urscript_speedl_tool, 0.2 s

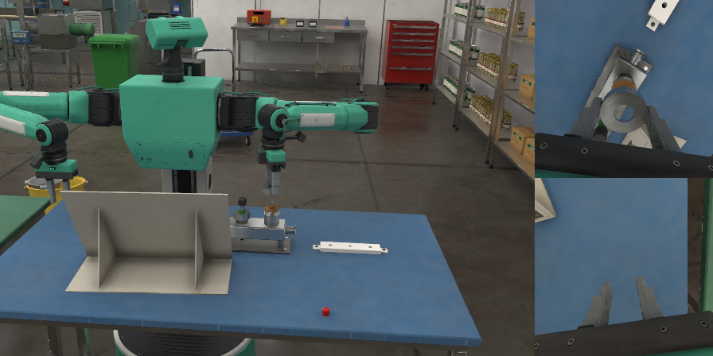R -614 662 1593, 1 100 0, -100 1 8, 33. L 25 601 1565, 0 100 -1, 26 -1 -97, 58. Base. Camera 1634, 1 34 94, 100 -2 0

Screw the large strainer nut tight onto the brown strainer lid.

speedl(in_tool([0.000, 0.000, 0.000, 0.00, 0.00, 0.00]), a=5) # right
rq_move(179) # right
speedl(in_tool([0.000, -0.002, 0.123, 0.00, 0.00, 0.00]), a=5) # left
rq_move(158) # left
set_base([0.000, 0.000, 0.00])
